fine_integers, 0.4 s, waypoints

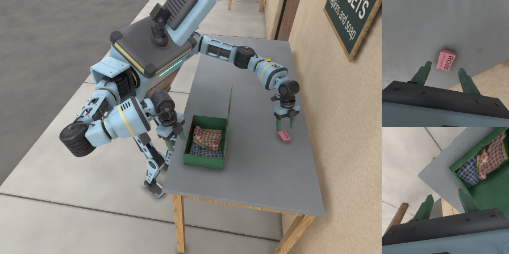R 423 -287 204, 17 9 -98, -1 100 9, 60. L 723 209 59, 23 -16 -96, 58 82 0, 66. Base. Camera 861 -796 973, -41 57 -71, 81 58 0
42287,-28702,20440,5,29630,1373,6037,72338,20871,5941,8716,27284,-1206,6608,0,0,0

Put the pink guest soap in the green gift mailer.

42288,-28709,20434,4,29631,1381,6037,73286,20338,1644,9285,27245,-1270,6308,-6,-4,0
